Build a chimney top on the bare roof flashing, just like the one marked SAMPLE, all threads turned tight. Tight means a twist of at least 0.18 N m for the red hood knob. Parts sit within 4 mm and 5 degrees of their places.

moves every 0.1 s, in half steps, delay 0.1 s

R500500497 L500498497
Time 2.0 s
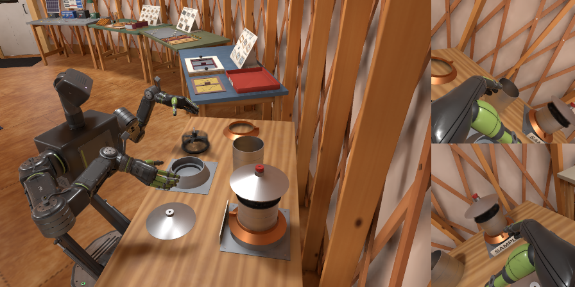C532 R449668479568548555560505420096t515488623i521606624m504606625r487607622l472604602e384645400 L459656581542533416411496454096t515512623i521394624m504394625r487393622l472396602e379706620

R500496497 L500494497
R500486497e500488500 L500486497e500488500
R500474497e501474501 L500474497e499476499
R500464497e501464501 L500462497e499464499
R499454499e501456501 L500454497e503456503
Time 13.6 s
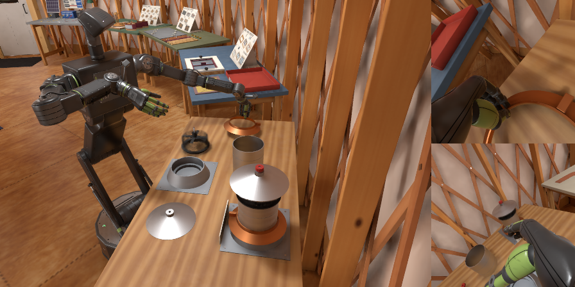C532 R439625542580548536538505408096t515488623i521606624m504606625r487607622l472604602e355603484 L540716678494599489453487413000t515460624i521447625m504448624r488454621l473450609e457649679

Lm500511495r500503498
hold
hold
hold
L496494498
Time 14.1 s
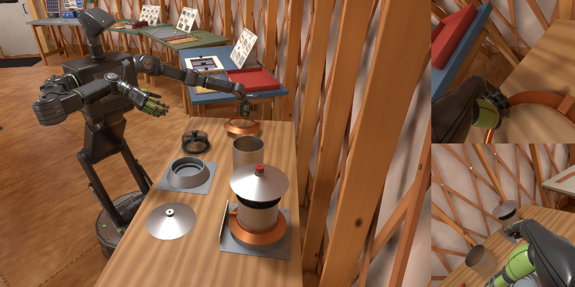C532 R439625543580548536538505408096t515488623i521606624m504606625r487607622l472604602e355603484 L540716678494599488453486413000t515460624i521447625m504448624r488454620l473450609e457649679

L494492500r500501500
hold
hold
hold
L499482493500506500500
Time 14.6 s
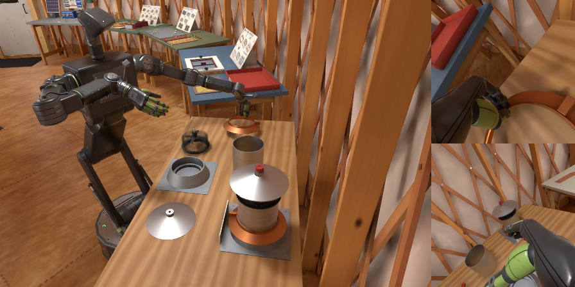C532 R439625543580548536538505408096t515488623i521606624m504606625r487607622l472604602e355603484 L540716678494599488453486413000t515460624i521447625m504448625r488453621l473450609e457648680

L500466486500512500500
L502444479500522500500
L502428470500530500500
L498426460500534500500r501500500
L495432452499538499500
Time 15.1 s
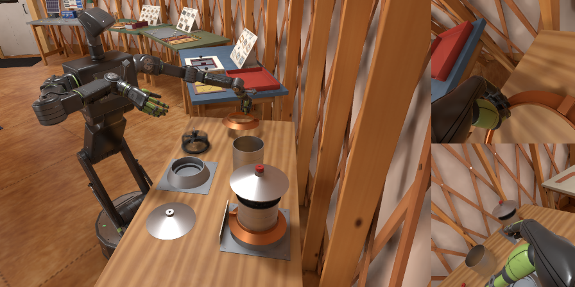C532 R439625543580548536538505408096t515488623i521606624m504606625r487607622l472604602e355603484 L541704673492599490437487423000t515460624i521447625m504448625r488454621l473450609e456642685

L491442445499538499500e501468518
L489448442499538499500r500503499e503470514
L484456437500538500500e503478509
L482460435500538500500
L479466432499538499500r500499500
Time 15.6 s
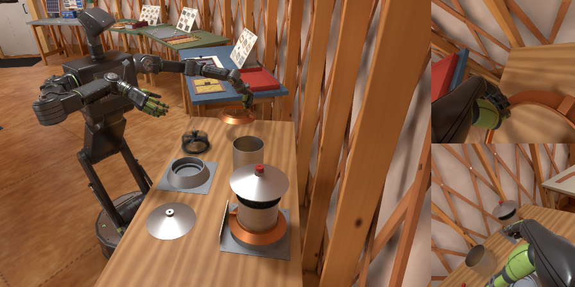C532 R439625542580548536538505408096t515488623i521606624m504606625r487607622l472604602e355603484 L538691657489599494414488450000t515460624i521447625m504448625r488454621l473450609e456635689

L476470432499538499500
L473472429499538499500
L473474429499538499500r500503499
L471478426499536501500
L466480424499536501500
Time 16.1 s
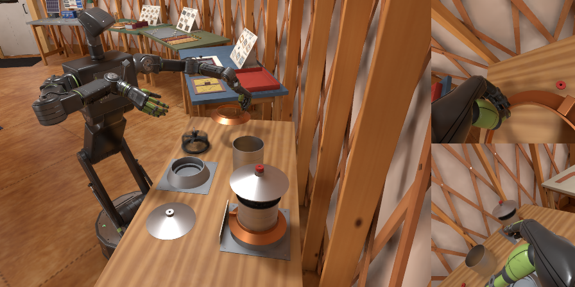C532 R439625543580548536538505408096t515488623i521606624m504606625r487607622l472604602e355603484 L532684638490599497402489484000t515460624i521447625m504448625r488453621l473450609e457634688

L465482426499538499500r500499500
L462486428499538499500r500497501
L459488426499538499500
L459488426497536500500m501510495r501502499
L459490426499538501500t507461477r501505498
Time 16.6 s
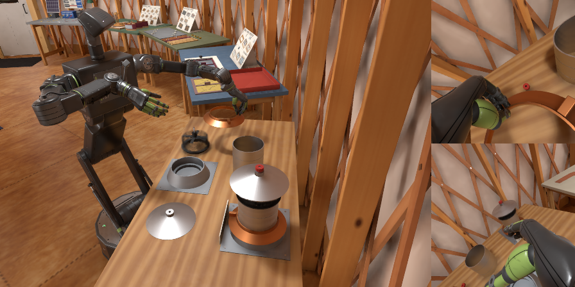C532 R439625542580548536538505408096t515488623i521606624m504606625r487607622l472604602e355603484 L524681620490600500402490516000t515460624i521447625m504448625r487451622l473450609e459637685

L456492425500538500500
L454494428499536499500
L451494428497538500500r500500499
L449496430499538501500
L448496428500536500500
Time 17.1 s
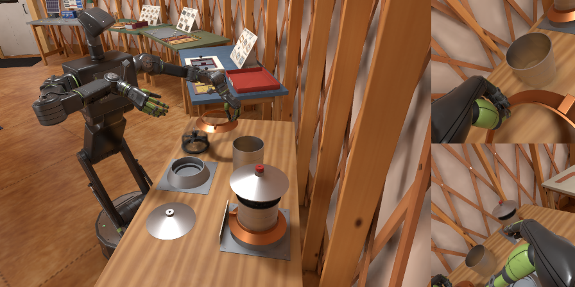C532 R439625542580548536538505408096t515488623i521606624m504606625r487607622l472604602e355603484 L513680599491600503414491549000t516460624i521447625m505448625r488454621l473450609e462643678

L446498429500536500500r501502499
L446500429497538500500
L445502434497538500500
L442502436499538499500
L439504436500538500500
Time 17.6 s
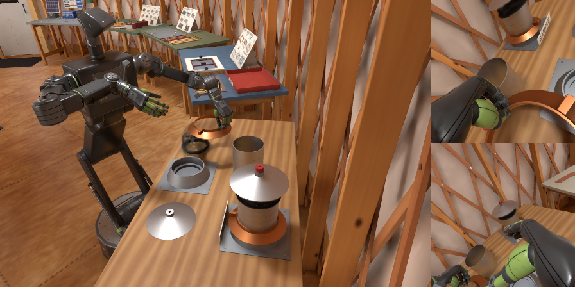C532 R439625542580548536538505408096t515488623i521606624m504606625r487607622l472604602e355603484 L499680580493600504436492577000t516460624i521447625m505448625r489454620l473450609e464650667

L439506436499538501500
L441506438499536501500
L439506439500536500500
L438510443500538500500
L438512446499538501500
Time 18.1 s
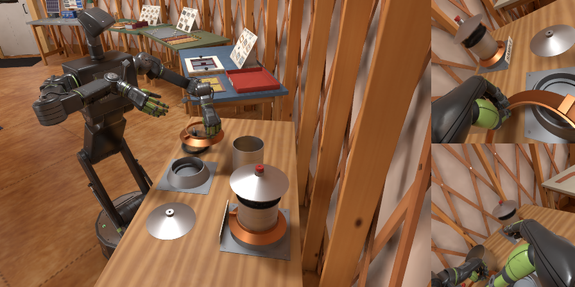C532 R439625542580548536538505408096t515488623i521606624m504606625r487607622l472604602e355603484 L481683562496600506471493595000t516460624i521447625m505448625r489454620l473450609e465656652

L439514448499538501500
L438516449500536500500
L437518452499536499500
L437520455499538501500
L440524458499538501500
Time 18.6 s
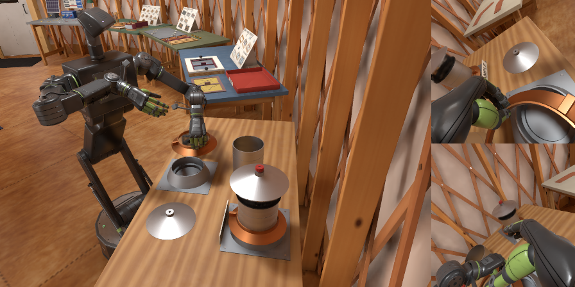C532 R439625542580548536538505408096t515488623i521606624m504606625r487607622l472604602e356603484 L467687549498600506503494600000t516460624i521447625m505448625r489454620l473450609e464659642

L440528460499536501500
L441536465500538500500
L447540470500536500500
L451544478500536500500
L458546485500532500500
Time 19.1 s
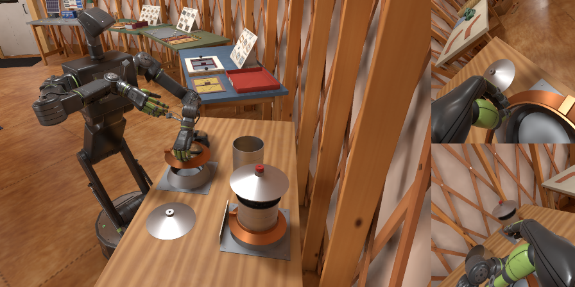C532 R439625542580548536538505408096t515488623i521606624m504606625r487607622l472604602e356603484 L450698538499600505541495591000t516460624i521447625m505448625r489454620l473450609e460664628

L469538491499524501500
L479526495499516501500
L490510498500508500500
hold
L499496501501500499500r500501500
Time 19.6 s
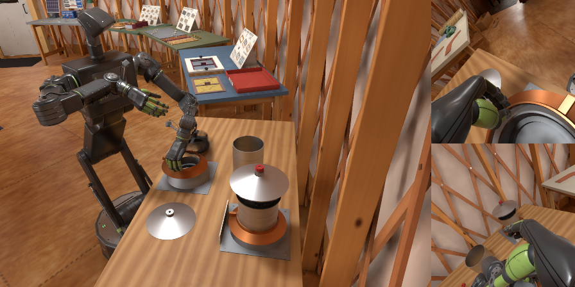C532 R439625542580548536538505408096t515488623i521606624m504606625r487607622l472604602e356603484 L444706535499600505556497583000t516460624i521447625m505448625r489454620l473450609e457666626

hold
hold
L501500501
L506502503501500499500
L510504504502498496500
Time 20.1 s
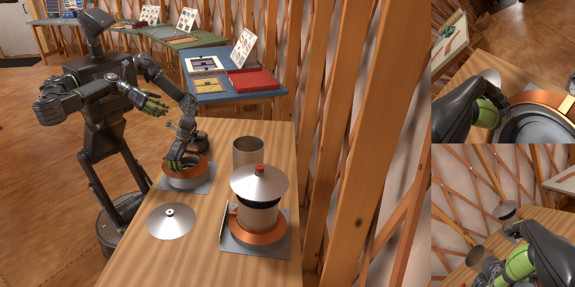C532 R439625542580548536538505408096t515488623i521606624m504606625r487607622l472604602e356603484 L444706535499600505556496583000t516460624i521447625m505448625r488454621l473450609e458666625

L511504506
L508504506500500497500
L507502504500500497500
hold
hold
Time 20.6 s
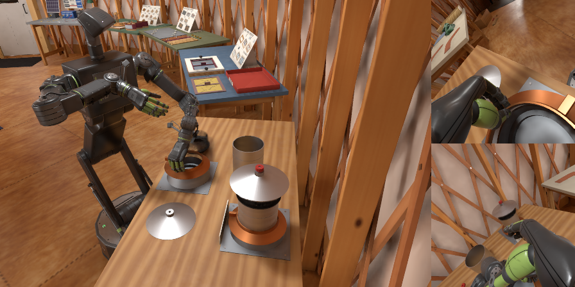C532 R439625542580548536538505408096t515488623i521606624m504606625r487607622l472604602e355603484 L447708536502600505555495583000t516460624i521447625m505448625r488454621l473450609e458666627

hold
hold
hold
L499498501
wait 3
L499506501499500499500
L499514501
L499518501
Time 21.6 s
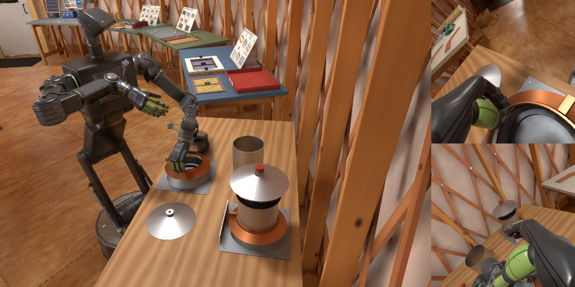C532 R439625542580548536538505408096t515488623i521606624m504606625r487607622l472604602e355603484 L447710537502600505555495584000t516460624i521447625m505448625r488454621l473450609e457666627

L497518500
L497516500500500500500
L499510501t504469485i498518491m500508496
L499504501t501489497i499506498m500503499
L499502501499500499500t500501500i500499500m500499500r500499500l500499500
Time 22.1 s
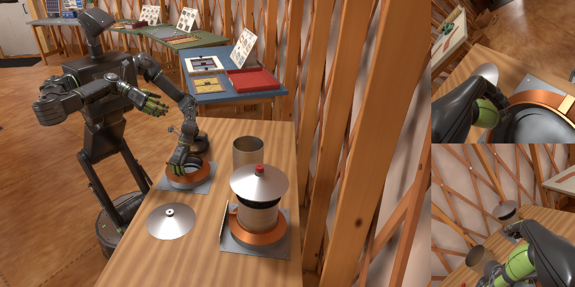C532 R439625542580548536538505408096t515488623i521606624m504606625r487607622l472604602e355603484 L447714536502600504555496584000t516461624i521447625m505448625r488454621l473450609e456667627

Lt500503500i500497500m500496500r500496500l500496500
Lt500504499i500495500m500494500r500495500l499495500
Lt500507500i500491500m500489500r500488501l500489500
Li500491500m500492500r500491500
Li500495500m500496500r499490501l500492500
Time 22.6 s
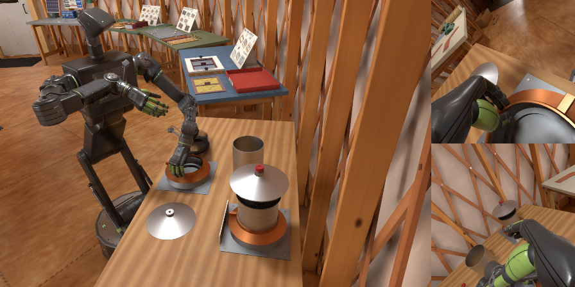C532 R439625542580548536538505408096t515488623i521606624m504606625r487607622l472604602e355603484 L447714536502600503555496584013t515467624i521440625m505439625r488445621l472441609e456668628

Lt500501500i500499500r499494501l500495500
hold
Lr500498500
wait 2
L499490501
L500478500
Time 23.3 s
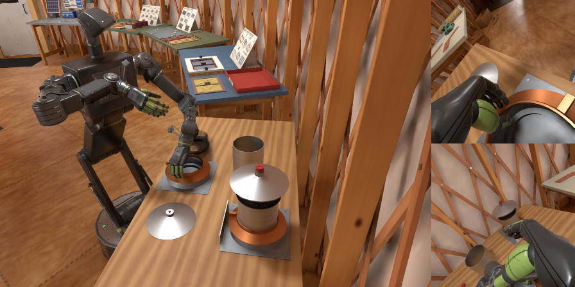C532 R439625542580548536538505408096t515488623i521606624m504606625r487607622l472604602e355603484 L447714536502600504555496584017t515469624i521437625m505437625r488437621l472435609e456668628

L504458502501498501500
L510442504501496501500t500501500m499499500r500499500l500499500
L524436508503490503500
L541440508506480506500
L551452510505472509500
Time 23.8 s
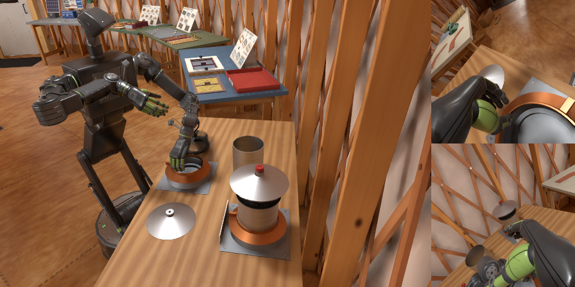C532 R439625542580548536538505408096t515488623i521606624m504606625r487607622l472604602e355603484 L451701537501600505550495587018t515470624i521437625m504437625r488436621l472434609e461663628

L555464511507468510500
L558470514508466512500
L556472513505466511500
L556474513505464511500
L556472513507464513500
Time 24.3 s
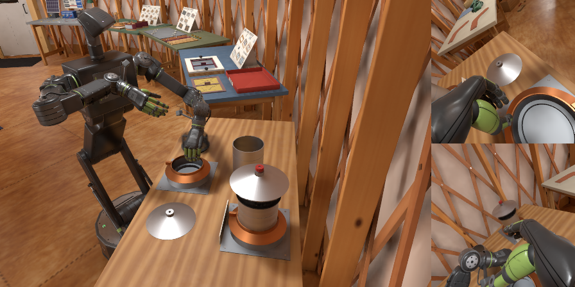C532 R439625542580548536538505408096t515488623i521606624m504606625r487607622l472604602e355603484 L465693540489599509525493597019t515470624i521437625m504437625r488436621l472434609e464659630

L556472513504466513500
L558474514503466511500
L558476514503464511500
L555476514501464513500
L556474515501464513500
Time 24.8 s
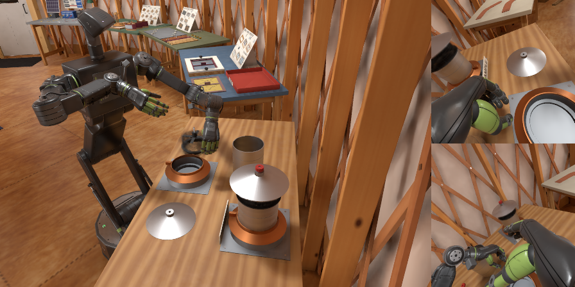C532 R439625542580548536538505408096t515488623i521606624m504606625r487607622l472604602e355603484 L482686544473596506489490599019t515470624i521437625m504437625r488436621l472434609e467655633

L556474515501466513500
L555476514498466513500
L558478514498464513500
L556478515498464513500
L556478515497466511500
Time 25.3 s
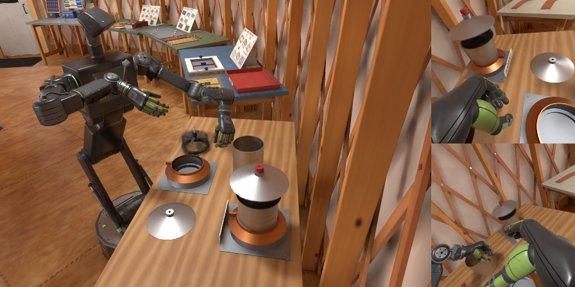C532 R439625542580548536538505408096t515488623i521606624m504606625r487607622l472604602e356603484 L496680547461592496461487591019t515470624i521437625m504437625r488436621l472434609e469652634

L555480517497466511500
L555480517495464513500
L553480515494464511500
L556482515493464510500
L555484517493466510500
